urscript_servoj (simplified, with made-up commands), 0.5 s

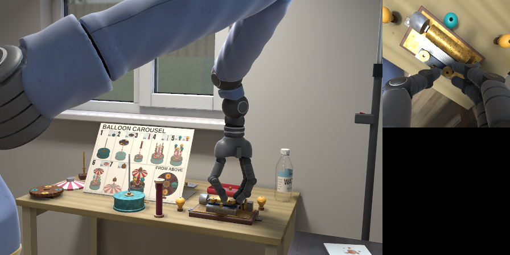R joints 128 40 -146 105 -55 20 -162, 764 -373 75, 1 1 -100, 63 -78 0, 21, tips 0 -23 176, 15 21 178, -15 21 178. Torso joints 454. Camera -418 -803 446, 89 43 -14, 43 -90 2
servoj([2.2395, 0.6990, -2.5483, 1.8245, -0.9542, 0.3547, -2.8335])
rq_move(220)
set_thumb([0.000, -0.023, 0.176])
set_index([0.015, 0.021, 0.178])
set_middle([-0.015, 0.021, 0.178])
set_torso([0.454])

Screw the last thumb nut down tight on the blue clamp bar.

servoj([2.2055, 0.7273, -2.4943, 1.8195, -1.0004, 0.3312, -2.9039])
rq_move(235)
set_thumb([0.000, -0.021, 0.177])
set_index([0.015, 0.012, 0.178])
set_middle([-0.015, 0.014, 0.178])
set_torso([0.453])
